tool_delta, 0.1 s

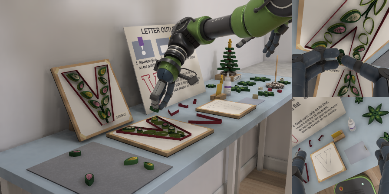R 386 125 1199, -47 78 42, 83 24 50, 126, tips 0 -75 146, 12 74 147, -12 74 147. L 25 264 914, -32 95 1, -34 -11 -94, 3, tips 0 10 129, 12 -10 131, -12 -10 131. Base. Camera 330, 0 24 97, 100 1 0

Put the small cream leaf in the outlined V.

R500500500 L505482506500519486497t500498499i500501500m500502499 B500500500
